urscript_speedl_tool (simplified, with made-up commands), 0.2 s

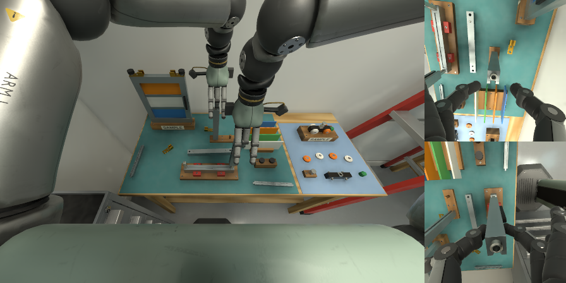R 89 360 268, 0 100 -2, 2 -2 -100, 17, tips 0 -18 144, 23 85 142, 0 17 146, -23 85 142. L 17 377 467, 0 100 0, 0 0 100, 44, tips 0 32 145, 23 -102 129, 0 -30 147, -23 -102 129. Base. Head 0 55. Camera 647, 0 82 57, 100 0 0

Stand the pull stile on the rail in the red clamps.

right: speedl(in_tool([-0.005, 0.000, 0.000, 0.00, 0.00, 0.00]), a=5)
right: rq_move(251)
right: set_thumb([0.000, 0.000, 0.000])
right: set_index([0.000, 0.000, 0.000])
right: set_middle([0.000, 0.000, 0.000])
right: set_ring([0.000, 0.000, 0.000])
left: speedl(in_tool([0.005, 0.001, 0.009, 0.00, 0.00, 0.00]), a=5)
left: rq_move(166)
left: set_thumb([0.000, 0.000, 0.000])
left: set_index([0.000, 0.000, 0.000])
left: set_middle([0.000, 0.000, 0.000])
left: set_ring([0.000, 0.000, 0.000])
set_base([0.000, 0.000, 0.00])
set_head([0.00, 0.00])
